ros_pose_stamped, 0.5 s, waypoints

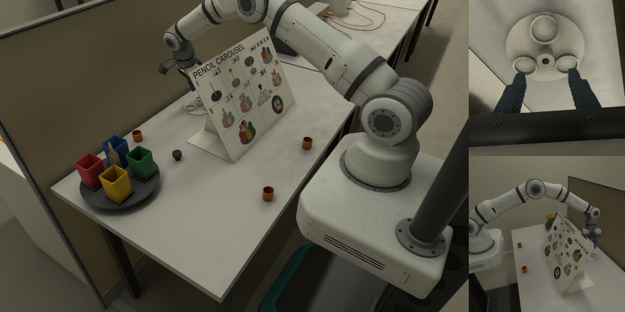R 736 -133 69, -8 -23 -97, 95 -32 0, 52. Base. Camera -9 670 703, 44 -61 -66, -81 -58 -1
pose: {position: {x: 0.7364, y: -0.1333, z: 0.0685}, orientation: {x: 0.807, y: 0.577, z: -0.103, w: 0.071}}
gripper: {position: 0.0520}
base: {forward: 0.0000, left: 0.0000, turn_left: 0.000}

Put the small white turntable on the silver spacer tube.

pose: {position: {x: 0.7361, y: -0.1324, z: 0.0280}, orientation: {x: 0.807, y: 0.577, z: -0.103, w: 0.072}}
base: {forward: 0.0001, left: 0.0000, turn_left: 0.000}
